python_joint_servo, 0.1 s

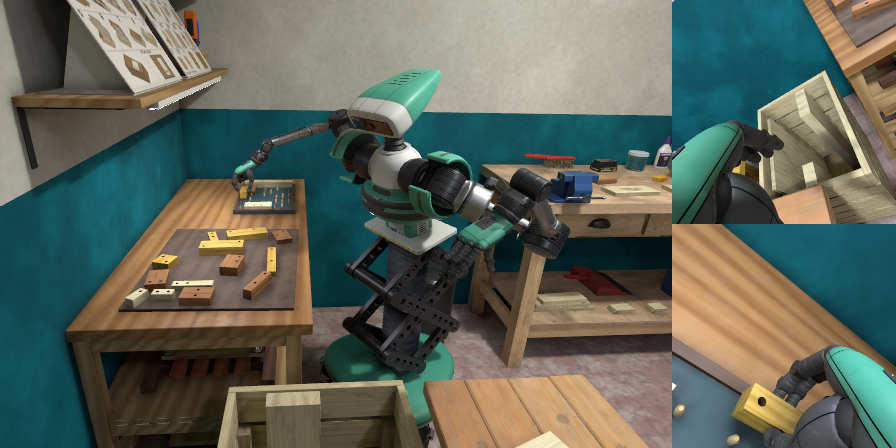R joints 75 125 -85 97 104 -33 2, 304 -698 54, 1 1 -100, 85 -52 1, 22, tips 15 28 124, 24 65 125, 6 66 125, -10 42 56, -22 42 51. L joints 138 128 -86 120 103 -94 -21, 294 494 200, 1 0 -100, -95 31 -2, 96, tips 15 12 123, 21 -106 124, 4 -106 125, -13 -107 122, -28 -104 102. Torso joints 170. Base. Camera 1024 1011 649, -54 -75 -38, -82 57 3
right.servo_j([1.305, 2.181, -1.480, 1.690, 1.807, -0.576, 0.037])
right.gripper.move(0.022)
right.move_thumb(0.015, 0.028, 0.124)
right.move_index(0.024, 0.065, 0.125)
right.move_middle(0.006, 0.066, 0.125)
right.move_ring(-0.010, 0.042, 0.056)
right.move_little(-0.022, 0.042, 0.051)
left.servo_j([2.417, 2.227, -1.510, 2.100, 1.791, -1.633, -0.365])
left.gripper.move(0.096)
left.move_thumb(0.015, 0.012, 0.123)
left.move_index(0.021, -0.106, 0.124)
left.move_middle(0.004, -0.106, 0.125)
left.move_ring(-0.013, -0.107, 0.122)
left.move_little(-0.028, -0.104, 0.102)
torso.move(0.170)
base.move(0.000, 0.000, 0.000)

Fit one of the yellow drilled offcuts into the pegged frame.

right.servo_j([1.305, 2.171, -1.502, 1.685, 1.803, -0.554, 0.037])
right.gripper.move(0.007)
right.move_thumb(0.016, 0.043, 0.120)
right.move_index(0.023, 0.056, 0.123)
right.move_middle(0.006, 0.058, 0.123)
